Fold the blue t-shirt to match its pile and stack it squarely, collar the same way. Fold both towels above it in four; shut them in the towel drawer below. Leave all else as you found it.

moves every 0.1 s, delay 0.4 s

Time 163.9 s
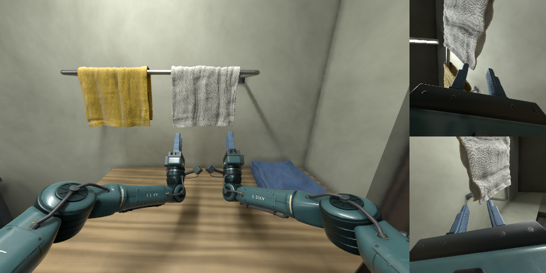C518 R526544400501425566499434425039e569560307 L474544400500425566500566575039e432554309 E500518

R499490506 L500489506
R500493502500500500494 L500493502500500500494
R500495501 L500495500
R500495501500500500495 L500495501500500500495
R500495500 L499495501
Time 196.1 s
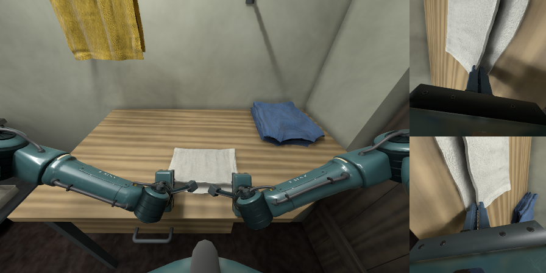C538 R526618333500567574500426567004e594550301 L470617335500567574500574433003e403548301 E500538

R499497503499500500500 L500497503
R500498503498500500500 L500497503499500500500
hold
R500499501
hold
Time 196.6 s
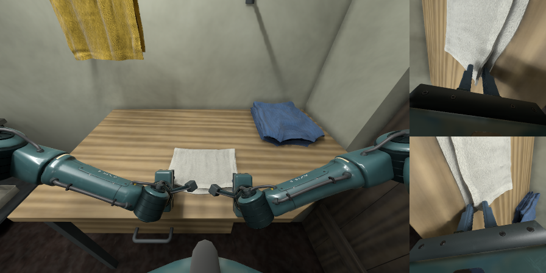C538 R527618333501568573500427568025e594549301 L470617336500568573499573432024e402547300 E500538

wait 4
L501501500
hold
hold
hold
R500500494496500500503 L500499495495500500503
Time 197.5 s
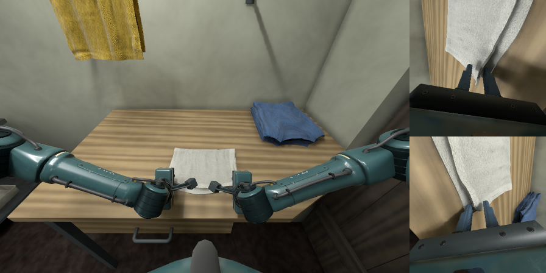C538 R527617334501570572500428570025e594548301 L470616336500569572499572431024e402546300 E500538

R500499489491500500505e502491500 L500498489490500500506
R501498488488499500500e504486499 L500497487487500499500
R501497489489499500500 L500496488488500499500
R500489490492500500500 L500489490491500500500e496485499
R500481493495500500505 L500480492495500500504
R500476495496500500500 L500475493496500500500
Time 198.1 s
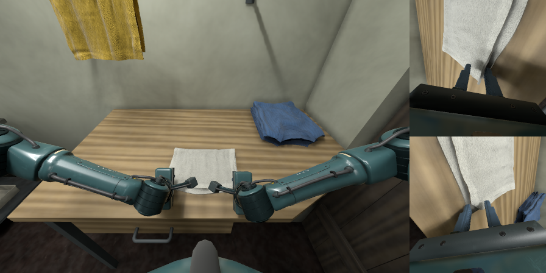C538 R527617331500574567501433574030e595547301 L470616334500574568499568426030e401545300 E500538

R501476495496500499500 L500475494496500500500
R501475496497500499500 L500475494497500500500
R500476496497500500500 L500477494497500500500
R500485497 L500486497e499488498
L500495499499500500503
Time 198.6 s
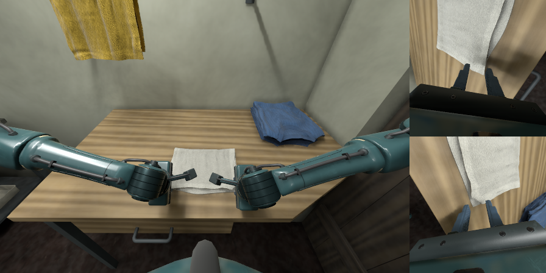C538 R527610327500583557500443583035e597540300 L470608329501583556500556417034e399537299 E500538

hold
hold
hold
hold
hold
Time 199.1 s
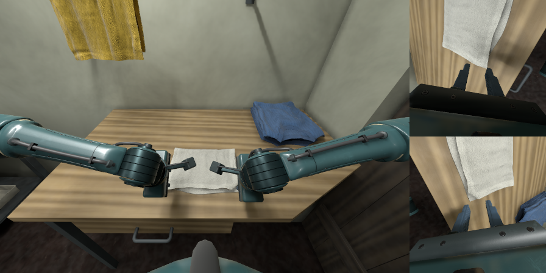C538 R527601325500585553500447585035e599534299 L470599327501585553500553415034e398531297 E500538

B500503500
B500507500
B500512500
B501515500
B501519500
B501522500
B501525500
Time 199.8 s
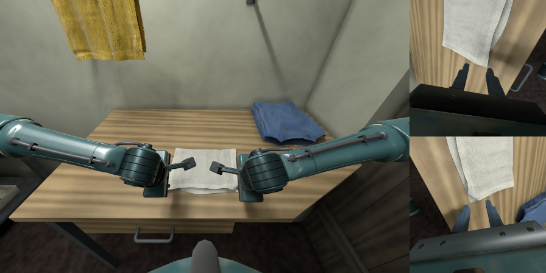C538 R527601325500585553500447585035e599534299 L470599327501585553500553415037e398531297 E500538

B501528500
B501530500
B501533500
B501535501
B501537501
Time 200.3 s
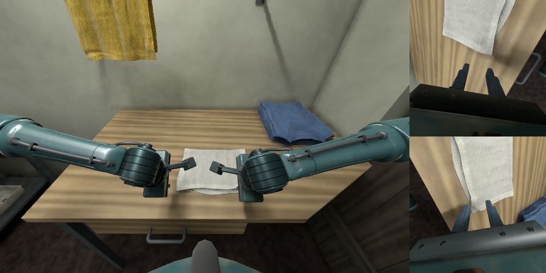C538 R527601325500585553500447585035e600534299 L470599327501585553500553415037e399531297 E500538

B501538500
B501539500
B501539500
B501540500
B501540500
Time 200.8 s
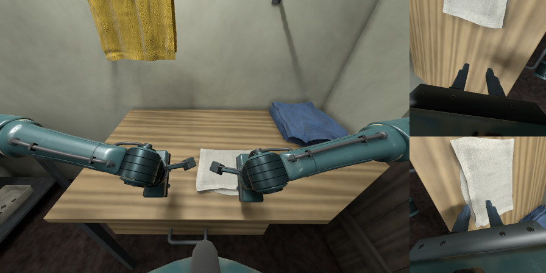C538 R527601325500585553500447585035e601534298 L470599327501585553500553415037e400531297 E500538

B501539500
B501538500
L500500500 B501537500
B501535500
B501533501
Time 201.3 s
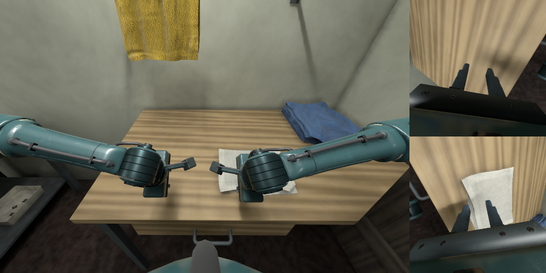C538 R527601325500585553500447585035e601534298 L470599327501585553500553415037e400531297 E500538

B501531501
B501529500
B501526500
B501523500
B501519500
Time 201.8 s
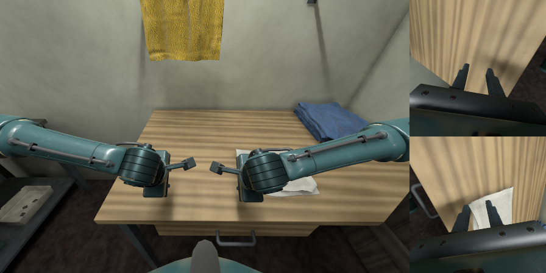C538 R527601325500585553500447585035e600534298 L470599327501585553500553415037e399531297 E500538

B500516500
B500512500
B500508500
B500504500
hold
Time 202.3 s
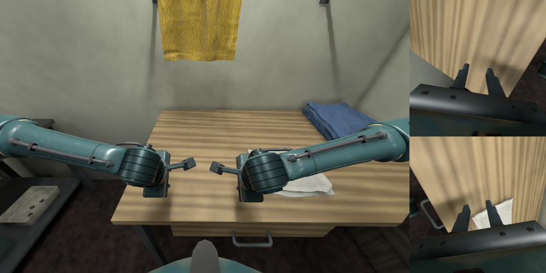C538 R527601325500585553500447585035e600534298 L470599327501585553500553415037e398531297 E500538

hold
E500498
E500482
E500455
E500430
E500424
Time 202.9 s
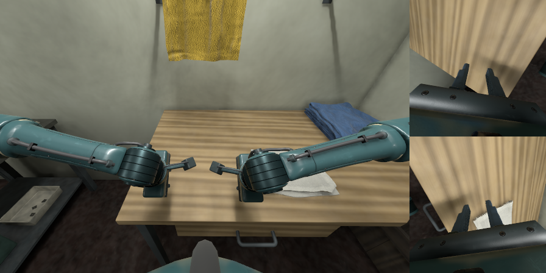C538 R527601325500585553500447585035e599534299 L470599327501585553500553415037e397531297 E500538

E500441
hold
hold
hold
hold
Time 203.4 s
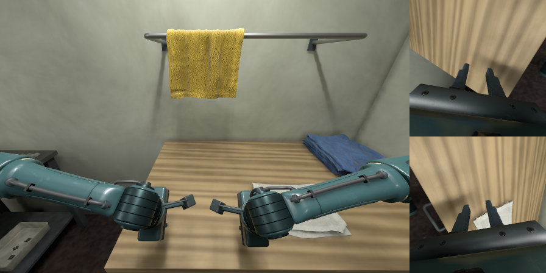C525 R527606323500585553500447585035e599539297 L470604325501585553499553415037e398536296 E500525

hold
hold
R499493511506500500503 L501494511506500500500
R498487522513500500500 L502488521513500500500
R498484527516500500500 L503485526516500500500
R498484527516500500500 L503486525516500500500
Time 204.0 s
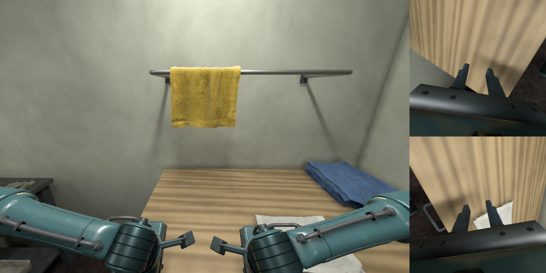C518 R527609323500585553500447585035e599542296 L470607324501585553499553415037e398539295 E500518

R498483527516500500500 L503486525516500500500
R498483526516500500500 L503485526516500500500
R498483526516500501500e496498502 L503484526516500500500
R498483526516500501503 L503485525516500500503e506500504
R498483526516500500500 L503485524516500500500e509499505
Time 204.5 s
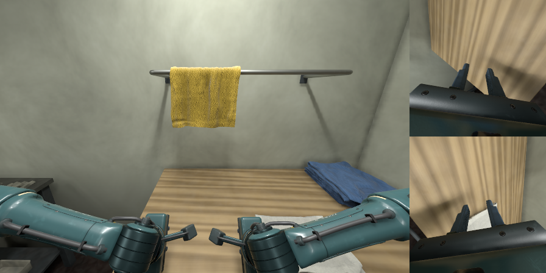C518 R526603333500572569500431572038e598541297 L471602334501573569499569427037e399539296 E500518

R498483526516500500500 L503484524517500500500
R498483527517500500500 L502483526518500500500
R499482528518500500500 L501482528518500500500
R500481529519500500500 L500482529519500500500
R500481529519500500500 L500482529519500500500
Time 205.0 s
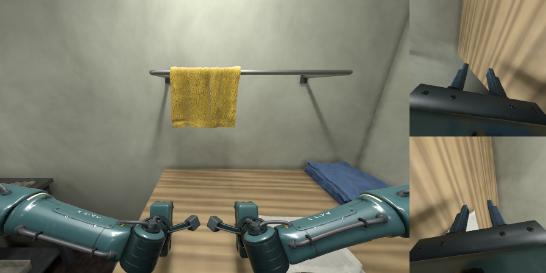C518 R526594347500549587500413549041e596541298 L473594347501550587499587450040e402540298 E500518

R500481528519500500500e493504504 L500481528519500500500
R500481528519500501500e490503505 L500481528519500500500e510505505
R500481528519500501500 L500481527519500500500e512503506
R500481528519500500500 L500480527519500500500
R499481527519500500500 L500482527519500500500
